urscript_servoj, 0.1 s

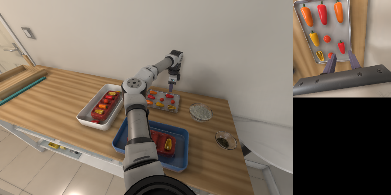R joints -32 95 92 57 84 91 59, 903 33 59, 0 -1 -100, 100 9 0, 37. Torso joints 674. Base. Head 16 43. Camera 250 22 561, 70 20 -68, 27 -96 0
servoj([-0.5525, 1.6597, 1.6130, 1.0001, 1.4674, 1.5831, 1.0357])
rq_move(168)
set_torso([0.674])
set_base([0.000, 0.000, 0.0000])
set_head([0.2728, 0.7494])

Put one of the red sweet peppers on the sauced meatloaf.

servoj([-0.5549, 1.6518, 1.6183, 1.0069, 1.4751, 1.5688, 1.0401])
set_base([0.000, 0.000, 0.0001])
set_head([0.2718, 0.7491])
